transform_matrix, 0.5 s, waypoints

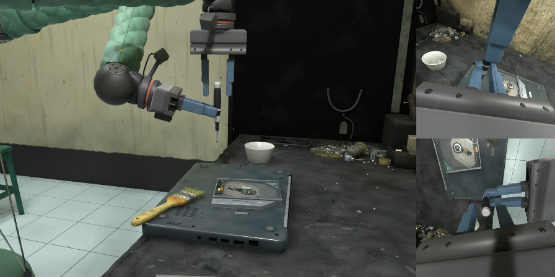R 974 -96 207, 0 0 -100, -97 -26 0, 36. L 962 -98 163, 93 25 -26, 26 -97 0, 14. Camera 1162 -847 292, -26 94 -24, 96 27 0
right matrix: 0.258 -0.966 -0.001 0.974 -0.966 -0.258 0.003 -0.096 -0.003 0.000 -1.000 0.207; gripper: 0.036
left matrix: 0.255 0.259 0.932 0.962 0.070 -0.966 0.249 -0.098 0.964 0.002 -0.265 0.163; gripper: 0.014

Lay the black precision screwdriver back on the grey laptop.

right matrix: 0.258 -0.966 -0.001 0.973 -0.966 -0.258 0.003 -0.100 -0.003 0.000 -1.000 0.246
left matrix: 0.255 0.259 0.932 0.962 0.070 -0.966 0.250 -0.098 0.964 0.002 -0.264 0.163; gripper: 0.001
